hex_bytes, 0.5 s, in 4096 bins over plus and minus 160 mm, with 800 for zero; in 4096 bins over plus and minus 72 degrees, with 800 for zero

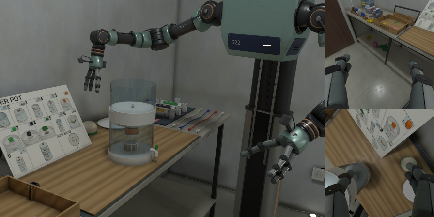R -303 327 1474, -9 97 -23, -49 16 86, 116, tips 0 -67 146, 12 66 147, -12 66 147. L 279 365 817, -81 55 -22, -25 2 97, 126, tips 0 75 145, 12 -74 147, -12 -74 147. Base. Camera 597, 1 27 96, 100 -5 0

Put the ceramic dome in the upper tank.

6D7C42B616EA8A29D51348008008008008008008008008008007FF803800800800000800800800800800800800800800800800800
